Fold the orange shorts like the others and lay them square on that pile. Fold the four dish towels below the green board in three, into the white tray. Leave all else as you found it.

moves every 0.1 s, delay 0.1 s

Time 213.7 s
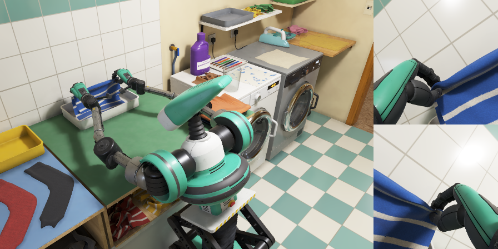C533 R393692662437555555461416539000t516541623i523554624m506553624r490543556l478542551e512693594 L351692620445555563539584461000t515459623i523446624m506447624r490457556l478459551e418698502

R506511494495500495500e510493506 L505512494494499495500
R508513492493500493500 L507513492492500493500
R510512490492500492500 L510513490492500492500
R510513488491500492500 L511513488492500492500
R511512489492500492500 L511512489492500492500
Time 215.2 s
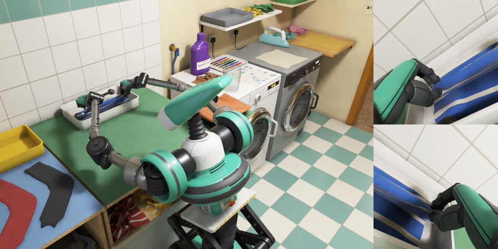C533 R408711646476595518433471568000t516541623i523554624m506553624r490543556l478542551e518682597 L367711604483596524568529432000t515459623i523446624m506447624r490457556l478459551e414691497

R507506492491500491500 L507506493491500491500
R506504494493500493500 L506505494493500493500
R505503496495500495500 L505503495495500495500
R503502497 L503501497
R501500499499500499500 L501500499499500499500
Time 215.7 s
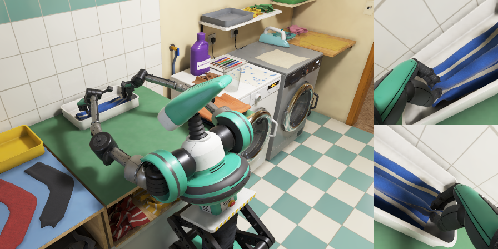C533 R412714642489599504430489570000t516541623i523554624m506553624r490543556l478542551e515682595 L371714601496599511570511430000t515459623i523446624m506447624r490457556l478459551e417689500

hold
hold
hold
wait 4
R501500499499500499500 L501501499499500500500
R502502498 L501502498498500499500
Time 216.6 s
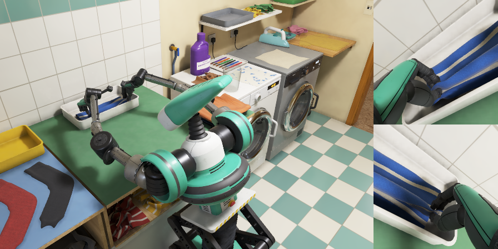C533 R412714642490599504430490570000t516541623i523554624m506553624r490543556l478542551e514682595 L371714601497599510570510430000t515459623i523446624m506447624r490457556l478459551e417689501

R502503497498500499500 L502502498498500498500
R503503498498500498500 L502502498499500498500
hold
hold
hold
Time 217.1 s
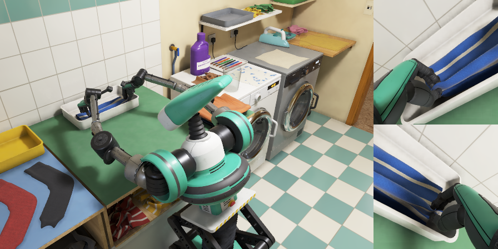C533 R413716641492600501429494571000t516541623i523554624m506553624r490543556l478542551e514682594 L371716600499600508571507429000t515459623i523446624m506447624r490457556l478459551e417689501

hold
Rt501512495i499494498m499495497 Lt501488495i499506498m500505497
Rt500501499i500503500m500503500r500498503l500499501 Lt500499499i500497500m500497500r500502504l500500502
Rt500488501i501512501m500513501r500498507l501499504 Lt500512501i501488501m500488501r500504506l501503505
Rt500484502i501515501m500516501r500498508l501498505 Lt499516502i501485501m500485501r500502505l501502505
Rt500484502i501513501m500514501r500499506 Lt499516502i501487501m500487501r500500503l500501503
R500500500t500492501i500506500m500506500r500499503 Li500494500r500500502l500500502
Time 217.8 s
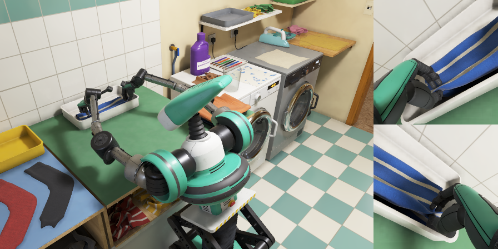C533 R413715641492600501429494571021t515529624i524566625m506566625r490541563l479540555e514682594 L371716600499600508571507429022t515471624i524434625m506434625r490460562l479461556e417689501

Rt499496500r500500502l500500502 Lm500498500r500500502l500500502
Lr500500502
Rr500500501l500500502 Lt500501500r500500502l500500502
Lr500500502
hold
Rl500499501 Ll501500501
R500497499 L501497499
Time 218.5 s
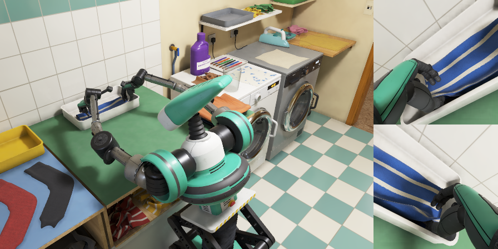C533 R413716642492600501429494571030t515524624i524569625m506569625r490540566l478540559e514682594 L371716600499600508571507429031t515476624i524431625m506430625r490460566l478461559e417689501

R500494499499500500500 L502494499499500499500
R501490498 L503489498
R503486497500500501500t500501500l501500500 L504486497500500501500
R505484496501500502500 L504485495501499502500
R507485494502500502500 L506485493502500502500
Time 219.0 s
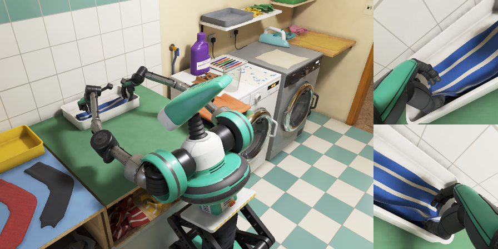C533 R414710640491600501429493571030t515524624i524569625m506569625r490540566l479539559e515680595 L373710599498600508571507430031t515476624i524431625m506430625r490460566l479461560e417687500

R507485493502500502500 L506485492502500501500
R507485493 L506486493501500501500e494494490
R506485494 L506485494
R505485494 L506485494
R505485495e505490500 L506485495
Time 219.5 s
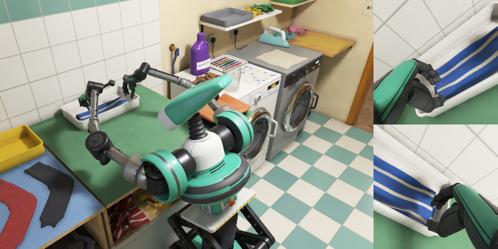C533 R417702637489599503430490570029t515525624i524569625m506569625r490540566l479539559e521677598 L376702595496599510571510430031t515476624i524431625m506430625r490460566l479461560e414685495

R505485496 L505485496
R504484496 L504484496
R503484496499500499500 L503483497499500499500
R502484497 L502484497
R502484498499500499500 L502484498499500499500
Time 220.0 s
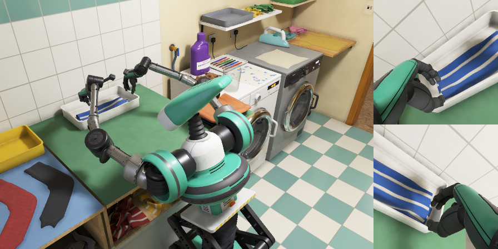C533 R419694635490599502430491571029t515525624i524569625m506569625r490540566l479539559e521672597 L378694593497600509571508430031t515476624i524431625m506430625r490460566l479461560e415681496

R502483498499500499500 L502484498499500499500
R502483498499500499500 L502483498499500499500
R502484498499500499500 L502484498499500499500
R501485499499500499500 L501486499499500499500
R500487499499500499500 L501487500
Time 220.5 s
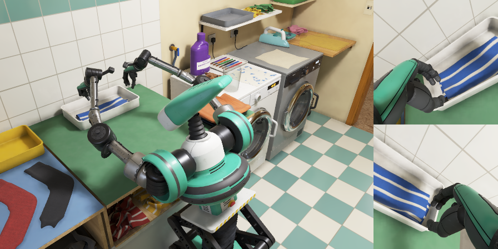C533 R420685634492600500430494571029t515525624i524569625m506569625r490540566l479539559e518669593 L379685593500600507571505430031t515476624i524431625m506430625r490460566l479461560e418676498

R500490499 L501490500
R501494500 L500493499499500500500
R501497500
hold
hold
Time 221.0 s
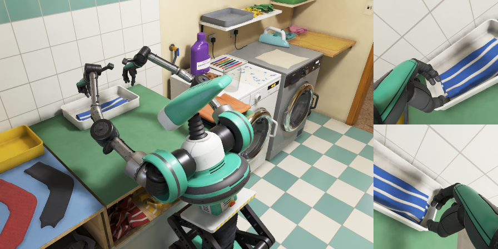C533 R420683634493600500430495571029t515525624i524569625m506569625r490540566l479539559e517667592 L379683592500600506571504429031t515476624i524431625m506430625r490460566l479461560e420673500

L500499500
hold
hold
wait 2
B494500500
B484500500
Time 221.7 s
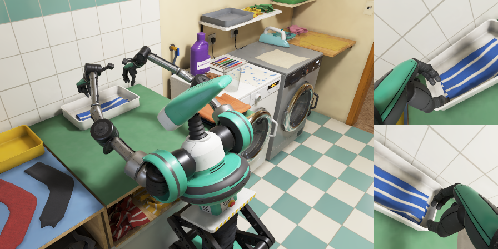C533 R420683634493600500430495571029t515525624i524569625m506569625r490540566l479539559e517667591 L379683592500600506571504429031t515476624i524431625m506430625r490460566l479461560e420673499

B473501500
L504495496501500500500 B463502500
B454502500
R501498498500500500500 B446501500
B441501500
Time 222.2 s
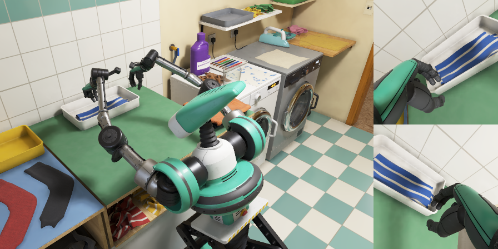C533 R435683618493600500430495571029t515525624i524569625m506569625r490540566l479539559e532667575 L394683576501600507571504429031t515476624i524431625m506430625r490460566l479461560e435673484

B437502500
B435502500
B435502500
B437502500
B440502500
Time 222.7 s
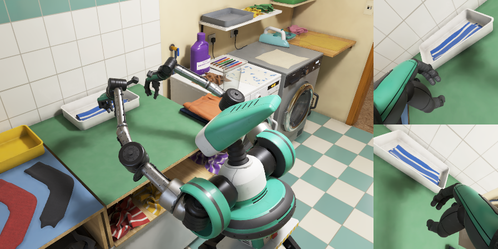C533 R460682592493600500430495571029t515525624i524569625m506569625r490540566l479539559e556667550 L418682550500600507571505429031t515476624i524431625m506430625r490460566l479461560e459673458

B446502500
B454502500
B463501500
B472501500
B483500500
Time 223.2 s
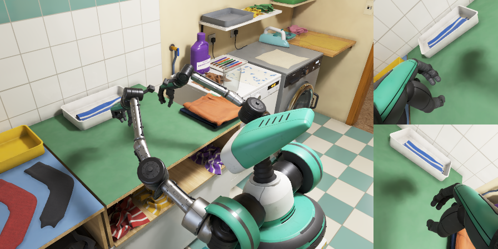C533 R477682574493600500430495571029t515525624i524569625m506569625r490540566l479539559e572667532 L435682532500600507571505430031t515476624i524431625m506430625r490460566l479461560e475673440

hold
hold
hold
hold
hold
